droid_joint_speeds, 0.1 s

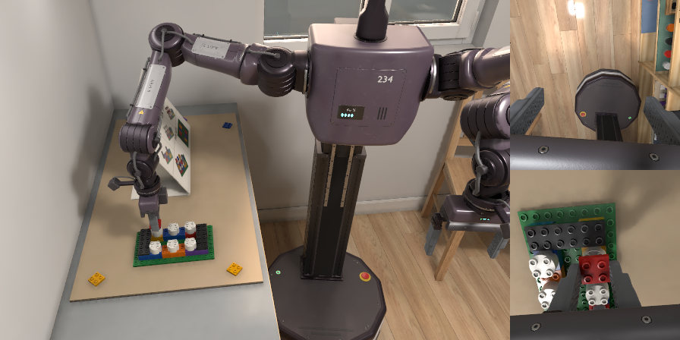R joints 64 110 -93 106 -62 1 -14, 249 -554 882, 0 0 -100, -98 -19 0, 31. L joints 131 25 -125 95 -73 35 153, 509 142 1113, 0 0 -100, 0 -100 0, 110. Torso joints 766. Base. Camera 1065 -226 1730, -78 -4 -62, -6 100 0

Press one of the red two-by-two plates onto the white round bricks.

[-0.03, -0.06, -0.07, -0.05, 0.10, -0.02, 0.01, 1.00, 0.00, -0.01, 0.00, -0.01, 0.00, 0.00, 0.00, 0.00, 0.000, 0.000, 0.000, 0.00]
